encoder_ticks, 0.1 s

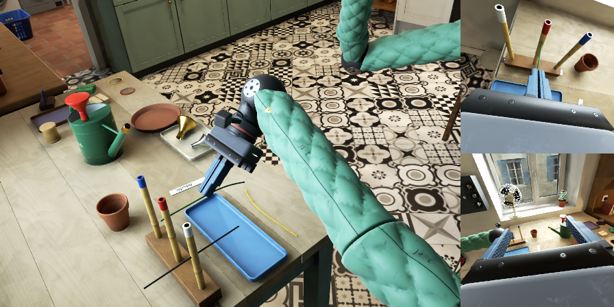R joints 51 45 -11 136 -134 74 25, 686 -257 1317, 92 39 -7, 39 -91 13, 110. L joints 80 27 -75 99 32 -109 -88, 904 101 1025, 61 44 -66, 59 -81 1, 2. Torso joints 600. Camera 814 672 1526, 5 -80 -59, -99 2 -11
2632,2563,1921,3592,527,2885,2328,110,2956,2358,1200,3174,2410,805,1046,2,600

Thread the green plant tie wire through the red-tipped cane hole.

2632,2563,1921,3593,527,2885,2328,110,2957,2358,1200,3172,2410,807,1044,4,600
